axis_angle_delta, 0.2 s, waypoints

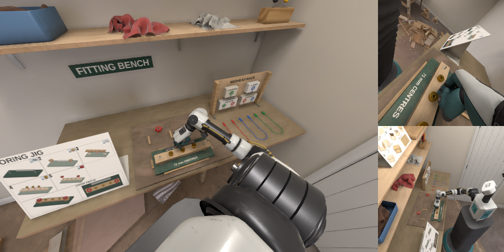R 383 -306 90, 1 1 -100, 36 93 1, 0, tips 21 44 81, 16 56 127, 6 43 74, -10 40 66, -22 39 60. Base. Head -42 46. Camera 50 -59 699, 51 -46 -72, -68 -74 0

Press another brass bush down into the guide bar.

position: -1.1 -2.8 2.1; rotation: -0.46 -0.87 0.16 0.1; thumb: 0.0 0.0 0.0; index: 0.1 -0.5 -0.1; middle: 0.0 0.0 0.0; ring: 0.0 0.0 0.0; little: 0.0 0.0 0.0
base: 0.0 0.0 0.0
